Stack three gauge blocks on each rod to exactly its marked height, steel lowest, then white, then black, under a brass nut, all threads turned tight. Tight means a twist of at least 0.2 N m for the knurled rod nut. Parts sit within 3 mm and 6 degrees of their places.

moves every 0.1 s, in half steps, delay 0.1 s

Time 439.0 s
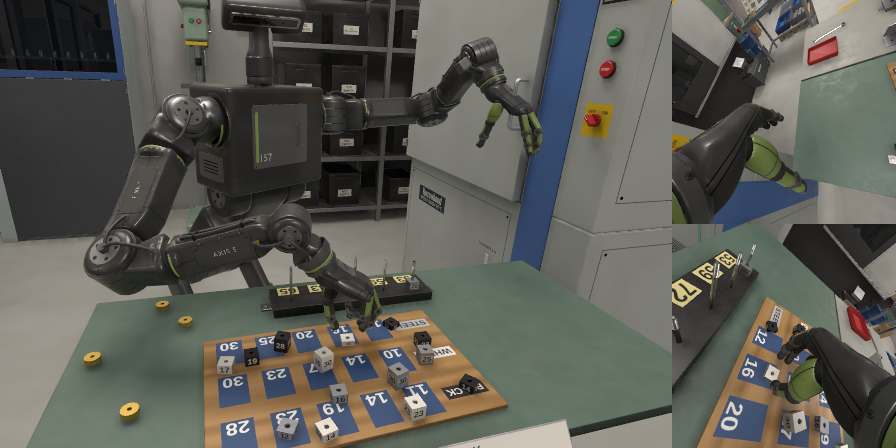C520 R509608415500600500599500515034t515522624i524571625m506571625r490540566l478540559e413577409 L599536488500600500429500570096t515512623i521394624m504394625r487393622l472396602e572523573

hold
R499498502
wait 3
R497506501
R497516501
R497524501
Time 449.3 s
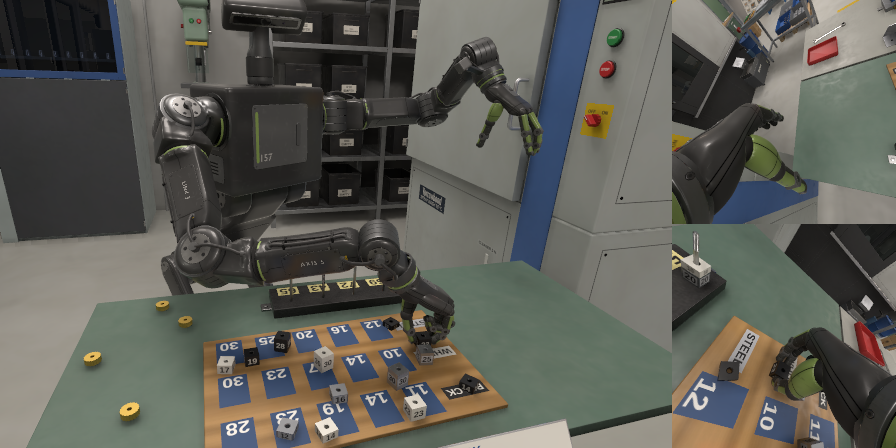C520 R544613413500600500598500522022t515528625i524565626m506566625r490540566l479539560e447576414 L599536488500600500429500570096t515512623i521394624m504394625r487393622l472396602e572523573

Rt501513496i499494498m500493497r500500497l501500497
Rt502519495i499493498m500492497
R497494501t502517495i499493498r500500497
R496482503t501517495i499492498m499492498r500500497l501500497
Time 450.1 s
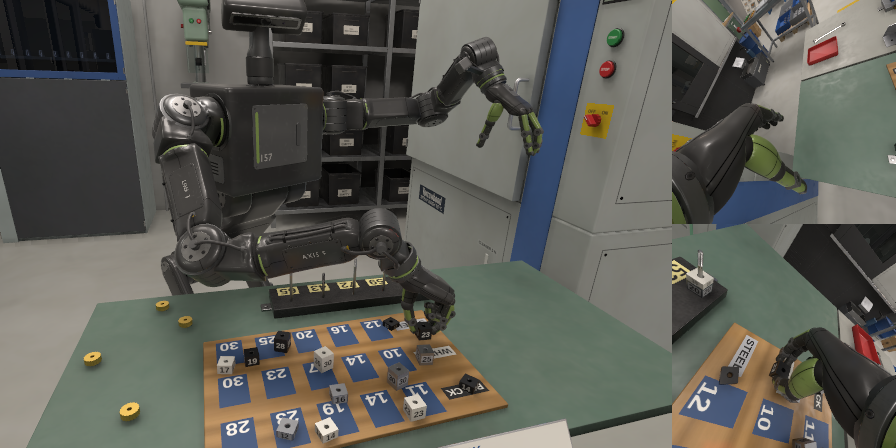C520 R544608416500600500597500523019t515530624i523564625m506564625r491540561l480539555e448574413 L599536488500600500429500570096t515512623i521394624m504394625r487393622l472396602e572523573

R506446583r500501497l500500498
R506452588500498500500
R505456589500496500500
R504460591r499501499l500501499
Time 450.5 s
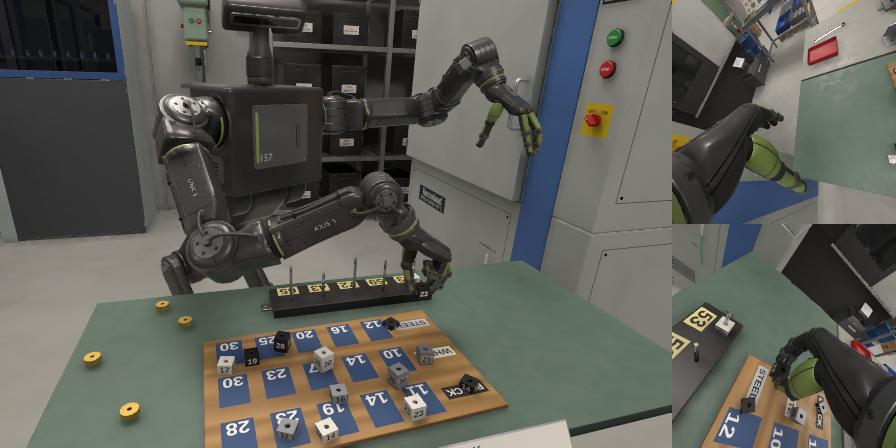C520 R545596433500600500597500524019t515530624i523564625m506564625r491540558l479539553e453574415 L599536488500600500429500570096t515512623i521394624m504394625r487393622l472396602e572523573

R503466593500498500500
R504472591500498500500
R504482587r500501499l500501499
R501496561500498500500
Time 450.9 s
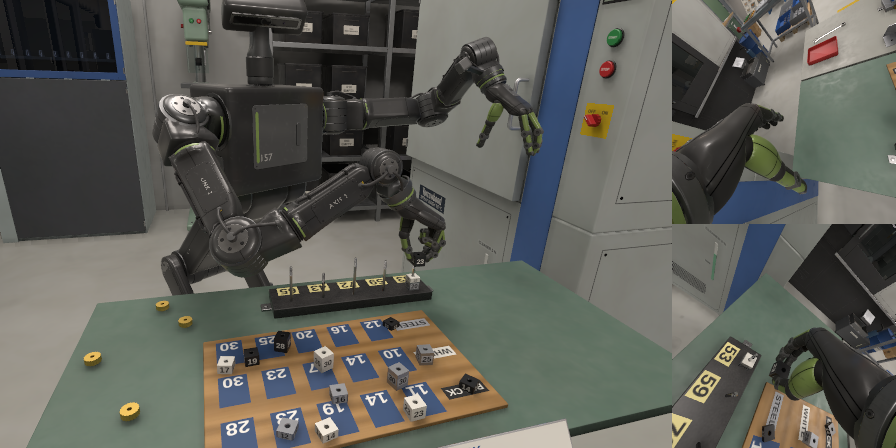C520 R547589453500600500597500526019t515530624i523564625m506564625r490541557l479540552e461573421 L599536488500600500429500570096t515512623i521394624m504394625r487393622l472396602e572522573

R499506535
R497506514r500502499l500501500
R498500504
hold
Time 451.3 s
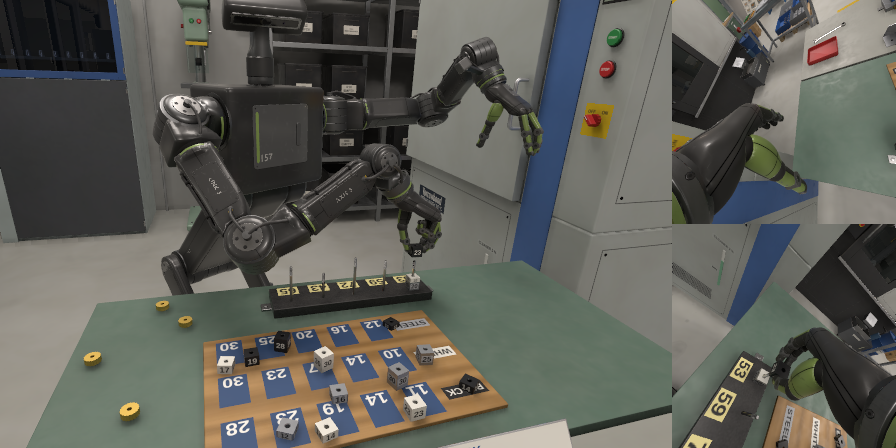C520 R547589463500600500596500527019t515530624i523564625m506564625r490542556l478541551e464574424 L599536488500600500429500570096t515512623i521394624m504394625r487393622l472396602e573522572

hold
R498504499500496500500
R498512499500492500500
R498516499500494500500
R497514501
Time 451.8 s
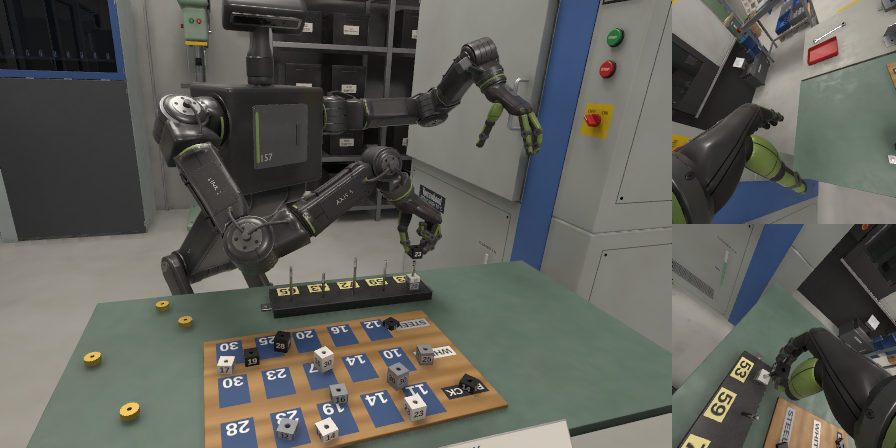C520 R547591463500600500596500529019t515530624i523564625m506564625r490543556l478542551e464575424 L599536488500600500429500570096t515512623i521394624m504394625r487393622l472396602e573522572

R497516501500498500500
R497522501
R498532499
R498538499
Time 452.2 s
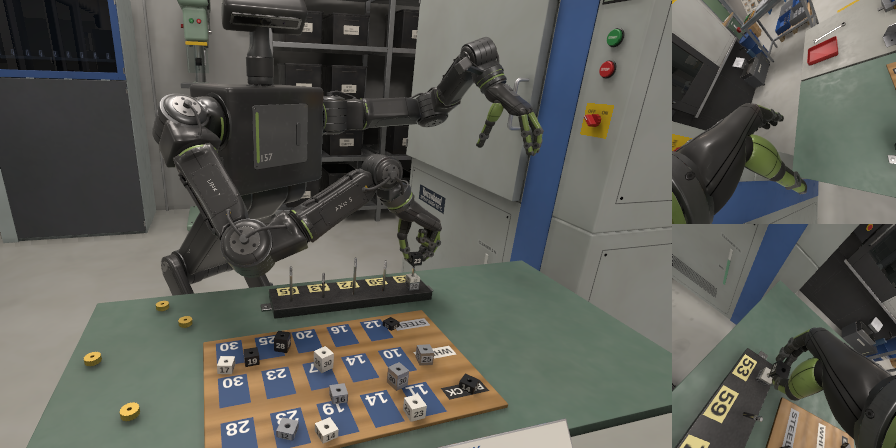C520 R547595463499600500595501531019t515530624i523564625m506564625r490543556l478542551e463576425 L599536488500600500429500570096t515512623i521394624m504394625r487393622l472396602e573522572

R497530501
R497518501t501512496i499494498m500494497
R498506499t500504499i500498499m500498499
Rt500499500i500501500m500501500
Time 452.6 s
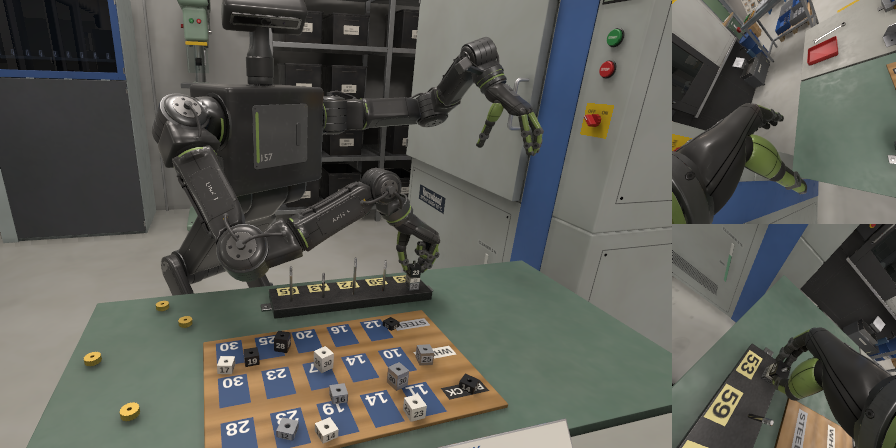C520 R547602463499600500595501531019t515530624i523564625m506564625r490543556l478542551e460579426 L599536488500600500429500570096t515512623i521394624m504394625r487393622l472396602e573522572

Rt500497500i500504500m500503500
Rt500496500i500505500m500505500
Rt500494500i500506500m500507500r500498504l501498502
Rt500496500m500505500l500499503
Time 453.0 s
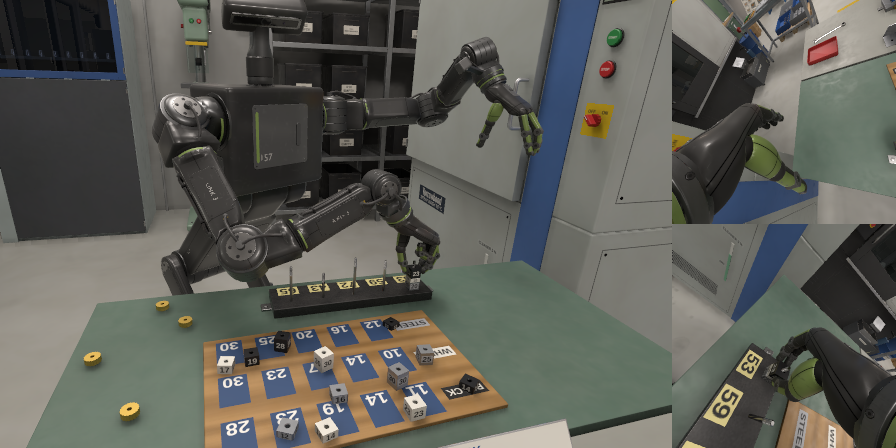C520 R547602463500600500595501531025t515527624i523567625m506567625r490543556l478542551e460579426 L599536488500600500429500570096t515512623i521394624m504394625r487393622l472396602e573522572

Rr500498507l501498506
Rr500500504l500499504
Rr500500503
Rr500500502l500500502
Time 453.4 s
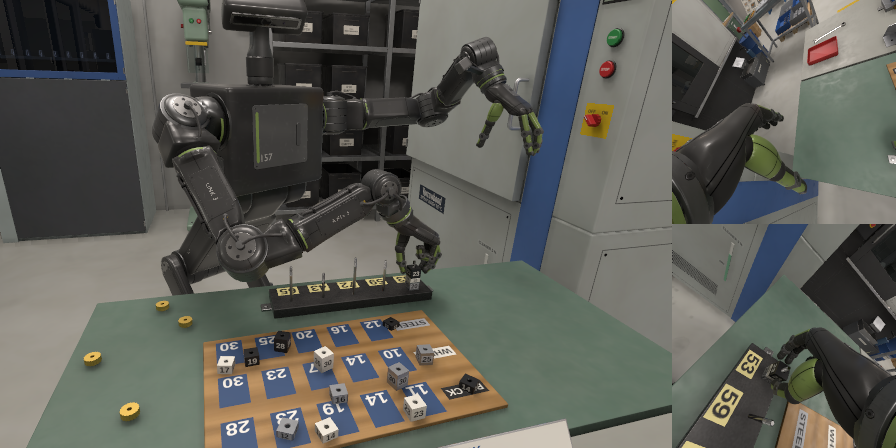C520 R547602463500600500595501531034t515523624i524571625m506572625r490541562l479540556e460579426 L599536488500600500429500570096t515512623i521394624m504394625r487393622l472396602e573522572

hold
Rr500500502
Rl500500501
Rr500500502
R497494501r500499501
R497482501l501500501
R496468498
